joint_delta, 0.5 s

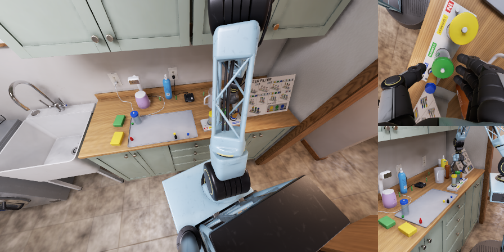R joints 11 25 -33 123 20 38 -68, 467 -330 1055, -1 0 -100, 98 18 -1, 72, tips 0 -48 176, 30 45 178, 0 47 178, -30 46 178. Torso joints 591. Camera 6 173 1732, 53 -24 -81, -41 -91 0

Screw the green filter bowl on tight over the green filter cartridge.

R611481630497417484044501t500499500i500500500m500500500r500500500
